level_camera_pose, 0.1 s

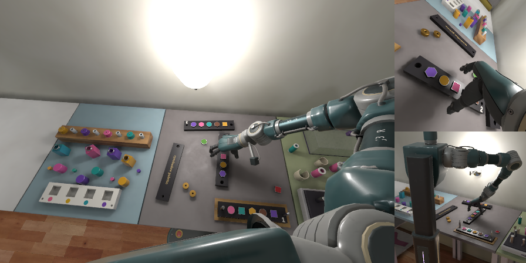R 125 707 303, 0 100 0, -99 0 13, 96, tips 15 -12 123, 24 106 124, 6 106 125, -10 40 66, -22 39 60. Base. Camera 752, 0 85 52, 100 0 0
R531677326500600500401500513096t500500500i500500500m500500500r500500500l500500500 B500500500

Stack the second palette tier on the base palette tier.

R531678326t500505501i500492501m500495500r500500499
